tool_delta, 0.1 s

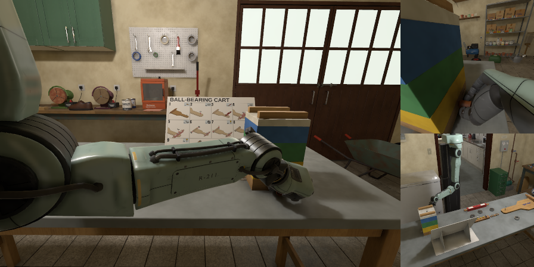R 240 299 482, 2 78 63, 100 0 -3, 7, tips 20 39 148, 21 76 150, 8 54 76, -13 52 67. Camera 325, 0 26 96, 100 -1 0

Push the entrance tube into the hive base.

R504500504500500500493t502514496i502485496m500499501r500500500
